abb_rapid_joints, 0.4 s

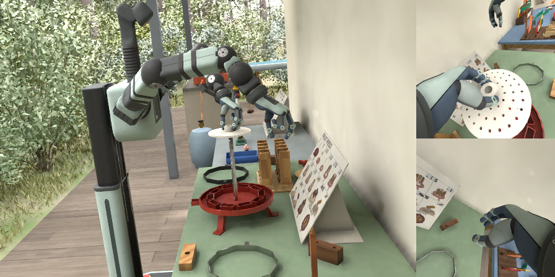R joints 139 50 33 57 56 -18 -59, 574 -549 387, 1 1 -100, 92 -39 0, 30, tips 13 18 105, 20 61 105, 5 61 105, -8 33 56. L joints 123 -7 75 89 36 -2 -3, 426 -242 352, -22 -40 -89, -87 50 -1, 27, tips 13 -19 104, 20 -58 105, 6 -59 105, -8 -36 47. Torso joints 755. Base. Camera 466 -1730 686, -8 97 -24, 99 5 -10
T_ROB_R: MoveAbsJ [139.0,50.3,32.7,56.8,55.7,-18.4,-59.4], vmax, fine, tool0;
T_ROB_R: g_MoveTo 30.3;
T_ROB_R: Set_thumb [12.7,17.9,104.6];
T_ROB_R: Set_index [20.0,60.6,105.1];
T_ROB_R: Set_middle [5.0,61.1,105.4];
T_ROB_R: Set_ring [-8.3,33.4,55.6];
T_ROB_L: MoveAbsJ [122.7,-6.8,74.7,89.0,35.7,-1.5,-2.6], vmax, fine, tool0;
T_ROB_L: g_MoveTo 26.8;
T_ROB_L: Set_thumb [13.4,-18.9,104.4];
T_ROB_L: Set_index [19.9,-57.5,105.3];
T_ROB_L: Set_middle [5.7,-58.9,105.3];
T_ROB_L: Set_ring [-8.4,-35.9,47.1];
Set_torso [755.5];
Set_base [0.0,0.0,0.0];

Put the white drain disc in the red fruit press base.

T_ROB_R: Set_thumb [12.9,18.1,104.9];
T_ROB_R: Set_index [20.0,60.8,105.4];
T_ROB_R: Set_ring [-8.3,33.3,55.6];
T_ROB_L: MoveAbsJ [122.4,-8.0,73.4,88.5,36.0,-1.1,-3.2], vmax, fine, tool0;
T_ROB_L: g_MoveTo 12.0;
T_ROB_L: Set_thumb [14.9,-37.2,99.4];
T_ROB_L: Set_index [18.7,-49.5,103.3];
T_ROB_L: Set_middle [5.3,-49.7,102.3];
T_ROB_L: Set_ring [-8.4,-35.3,47.3];
